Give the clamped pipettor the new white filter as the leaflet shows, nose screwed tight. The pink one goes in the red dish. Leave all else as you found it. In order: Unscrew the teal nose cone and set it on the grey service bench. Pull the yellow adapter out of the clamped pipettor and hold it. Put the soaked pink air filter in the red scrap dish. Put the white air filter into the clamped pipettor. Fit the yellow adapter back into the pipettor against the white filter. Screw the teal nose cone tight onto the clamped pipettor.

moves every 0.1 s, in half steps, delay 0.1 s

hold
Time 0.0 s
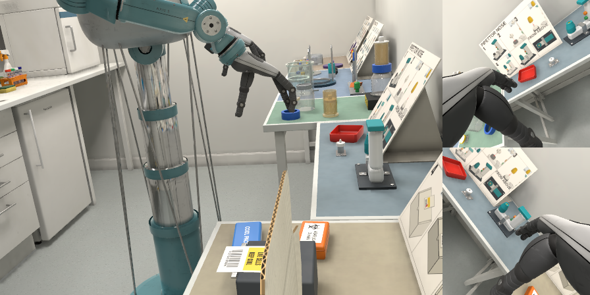C517 R517559514500600500600500504096t515488623i524605624m506606625e428482505 L511550616500600500400500496096t515512623i524395624m506394625e455509682

hold
Li501500500
Li502500500m501500500
Lm502500500
hold
hold
Li501500500
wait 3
Ri501500500
Ri502500500m501500500
Rm502500500
Rm502500500
hold
Ri501500500
hold
Ri500498501 Li500502501
R506500510t500505501i500491501m500494500 L505502507500502500500t500495501i500509501m500506500
R514500524500498500500t500511501i500486501m500488500 L515506518500508500500t500489501i500514501m500512500
R529500546500496500500t500512501i500488500m500488500 L533512535500516500500t500488501i500512500m500512500
R543500566500494500500t500513500i500490500m500488500 L546516552500522500500t500487500i500510500m500512500
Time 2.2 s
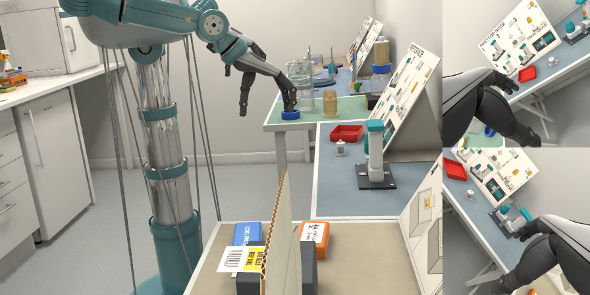C517 R519559517500600500600500505084t515496624i524593626m506597625e428484506 L513551618500600500400500500084t515504624i524407626m506403625e456509684

R552500583500494500500t500512500i500489500m500488500 L555520564500526500500t500488500i500511500m500512500
R555500589500494500500t500512500i500489500m500488500 L560522572500528500500t500488500i500511500m500512500
R557500593500494500500t500512500i500489500m500488500 L564524574500530500500t500499500i500499500m501500500
R557500593500492500500t500511500i500495500m500488500 L566524575500532500500t500489499i500504499m500505499e544462576
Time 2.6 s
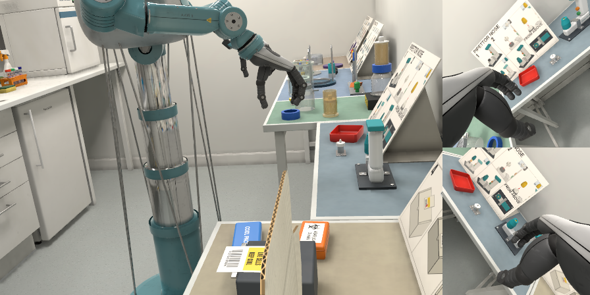C517 R530560534500600500600500509055t515511624i524580626m506582625e436493514 L525555632500600501402500519056t515489624i524420626m506417625e462505697

R558500591500492500500t500508500i500494500m500495500 L563524571500530500500t500499500i500503500m500503500e543460569
R557500590500492500500t500502500m500496500 L557522565498528499500t500496500m500505500
R556500592501494498500t500499500i500499500m500499500 L545516551497522501500t500494500i500503500
R556498592501494498500t500506499i500496499m500495499 L530510536500514500500t501480497i499509499m500508498
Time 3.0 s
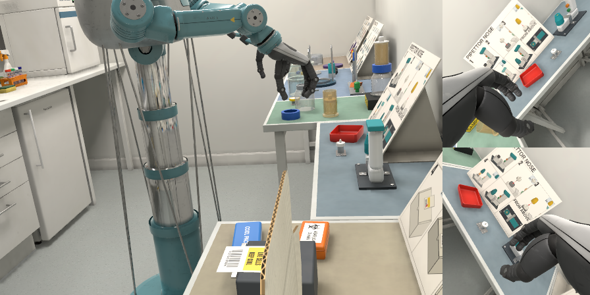C517 R542560553500600499599501515039t515519625i524573626m506574625e448501525 L538560646500600500408500540050t515486624i524422626m506420625e471498711

R555500589500492500500t500502500i500499500m500499500 L516506521500508500500t500497500i500502500m500502500
R552500583500492500500t500506499i500497499m500497499 Lt500506500i500497500
R542500568t500499500i500501500m500501500 L502500501t499510501
R528500548500496500500
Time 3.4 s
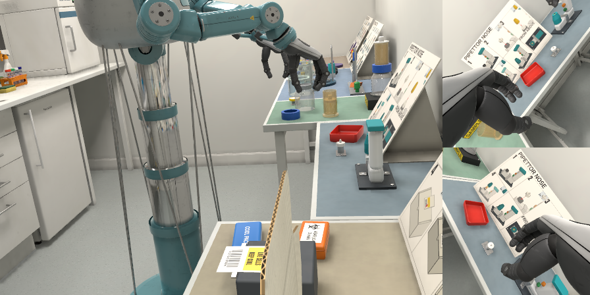C517 R553560571500600500598500519032t515523624i524570625m506571625e461505538 L541561649500600500410500544042t515481624i524424625m506423625e473495715

R515500527 Lm500499500
hold
R502500501
hold
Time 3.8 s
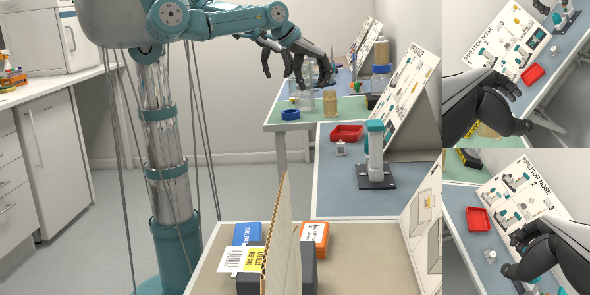C517 R556560576500600499598500521035t515522624i524572625m506572625e466506543 L541561649500600500410500544047t515484624i524422625m506422625e473495715

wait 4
Re498508499 Le502506504
R500498500
Re499518497 Le503512506
Re500520496 Le502514508
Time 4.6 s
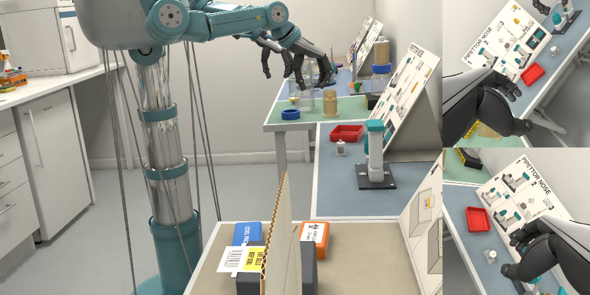C517 R556560576500600499598501521035t515522624i524572625m506572625e466507543 L541561649500600500410500544047t515484624i524422625m506422625e474495715

Re500524496 Le502518508
Re501522494 Le502518508
Re501524494 L500498500e504520509
Re503528495 Le504522509
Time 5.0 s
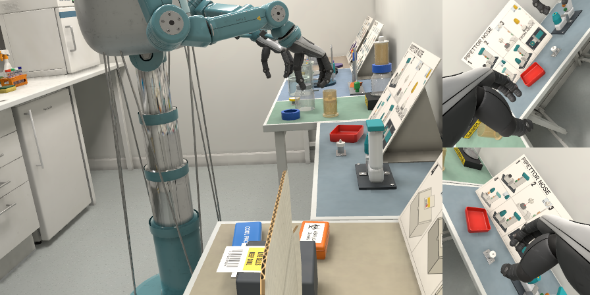C517 R556559576500600499598500521035t515522624i524572625m506572625e466511542 L541561649500600500410500544047t515484624i524422625m506422625e474499716

Re503530495 Le506524510
Re503532495 Le507526508
Re506534494 Le508528509
Re506538494 Le508530509
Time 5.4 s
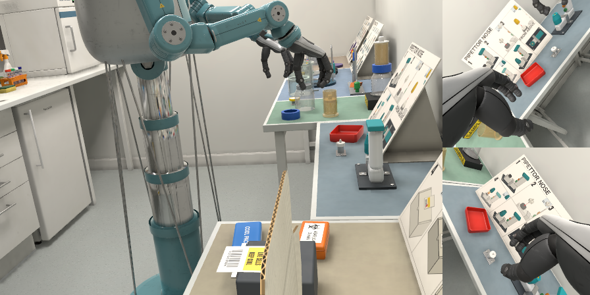C517 R556559576500600499598500521035t515522624i524572625m506572625e467517541 L541561649500600500410500544047t515484624i524422625m506422625e475504718

Re507540495 Le510532510
Re510540494 Le511532509
Re512540495 Le511532509
Re514540496 Le512532507
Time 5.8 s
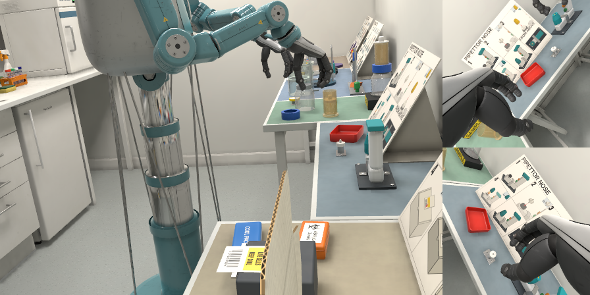C517 R556559576500600499598500521035t515522624i524572625m506572625e468525540 L541561649500600500410500544047t515484624i524422625m506422625e477510720

R500498500e514540496 Le512532507
Re515538497 Le513532505
Re515538497 Le513532505
Re517538498 Le515532506
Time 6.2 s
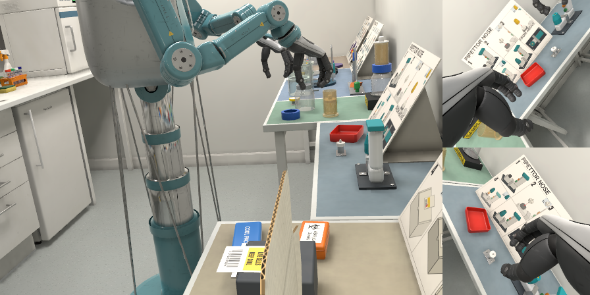C517 R556559576500600500598500521035t515522624i524572625m506572625e471533539 L541561649500600500410500544047t515484624i524422625m506422625e480517722

Re518538497 Le516532505
Re520538498 Le516532505
Re522538499 Le517532503
Re523538500 Le520532502
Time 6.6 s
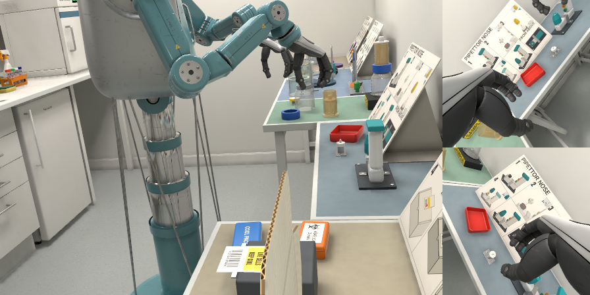C517 R556559576500600499598500521035t515522624i524572625m506572625e475541539 L541561649500600500410500544047t515484624i524422625m506422625e483524723

Re523538500 Le520532502
Re525536501 Le521532500
Re527536502 Le521532500
Re527536502 Le522532499
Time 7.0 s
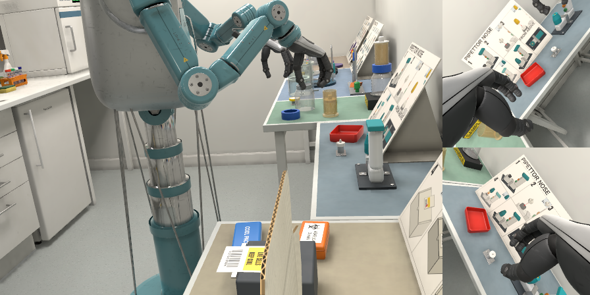C517 R556559576500600499598500521035t515522624i524572625m506572625e480549539 L541561649500600500410500544047t515484624i524422625m506422625e486531724

Re529534503 Le522532499
Re529534503 Le524532498
Re530534504 Le524532498
Re532532505 Le527530497
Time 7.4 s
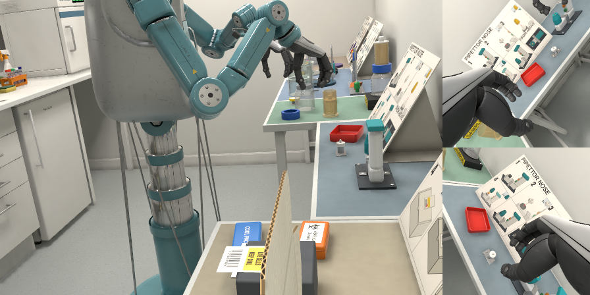C517 R556559576500600499598500521035t515522624i524572625m506572625e486556539 L541561649500600500410500544047t515484624i524422625m506422625e491537723

Re532532505 Le528528495
Re534530506 Le528530495
R502502501e534528506 Le526528494
Re529524505 Le524524495
